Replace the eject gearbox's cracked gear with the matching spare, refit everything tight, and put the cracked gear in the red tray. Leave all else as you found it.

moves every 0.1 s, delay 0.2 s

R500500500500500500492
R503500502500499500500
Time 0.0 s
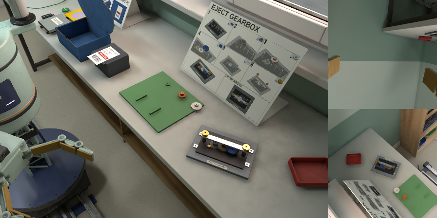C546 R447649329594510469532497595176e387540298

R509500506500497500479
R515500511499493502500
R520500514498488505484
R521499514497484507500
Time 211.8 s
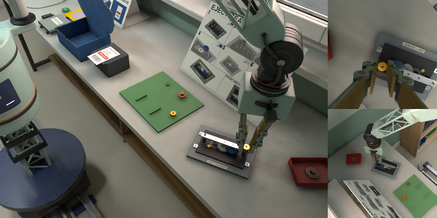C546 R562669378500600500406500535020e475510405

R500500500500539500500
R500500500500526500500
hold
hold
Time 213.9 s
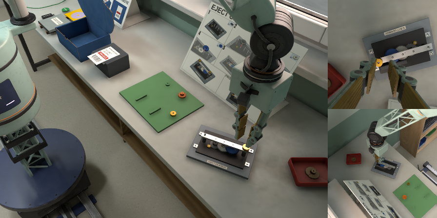C546 R558660381509600497429509570029e466492409

R475499518490475486500
R475501519491483486500
R474501519491486486500
R475501519489483487500
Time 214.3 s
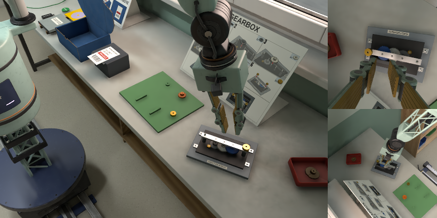C546 R547659389534594491412535532029e457479414

R476501521486478490500
R476501520483473495500
R478501519481471500500
R479501518481470503500
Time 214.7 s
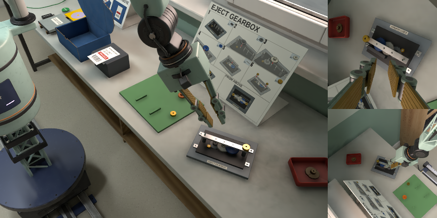C546 R535659398553583487416554498029e456476418

R479501518482470506500
R479500518483470508500
R480500519484469512500
R481500518486469517500
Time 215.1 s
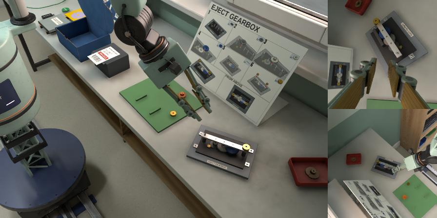C546 R525659405556582488427542446029e455474422

R481500518490472520500
R481499519495478521500
R482501518499484520500
R484504516501489519500
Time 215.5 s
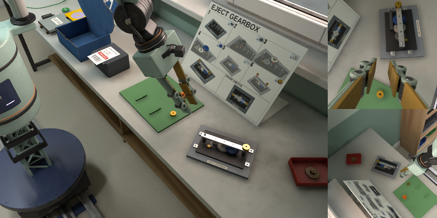C546 R517659413540591492452514413029e450468427

R486509514501490519500
R488515514501487518500
R492519511501485515500
R495523506501486512500
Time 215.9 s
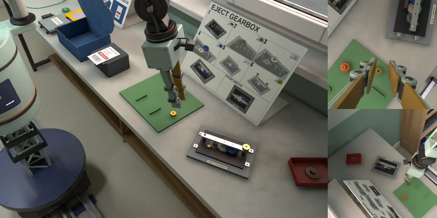C546 R510662420515599497467502405029e453470430

R497522504501489508500
R498516501501494504500
R499508500
R501504500
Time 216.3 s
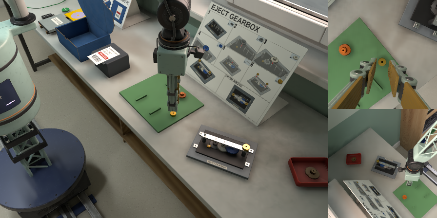C546 R507671423500600500486500401029e461479430

R501503500
R500501500
hold
hold
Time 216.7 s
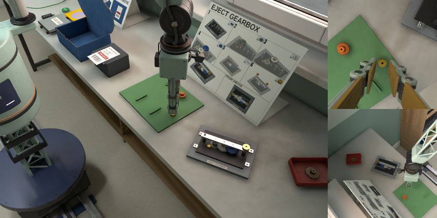C546 R508673423500600500486500401029e461480429

R500503500
R500507500
R500510500
R500510500
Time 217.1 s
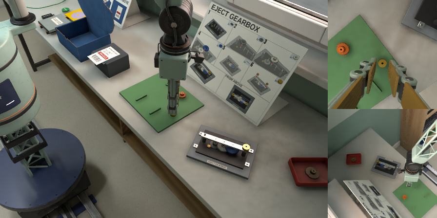C546 R508674423500600500486500401029e462481429

R500509500
R500508500
R500507500
R500506500
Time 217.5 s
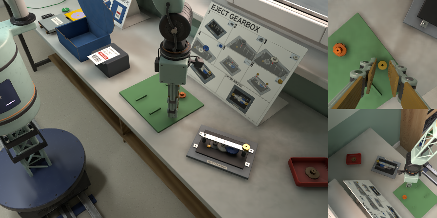C546 R507678423500600500486500401029e465484429

hold
hold
R500500500500500500485
hold
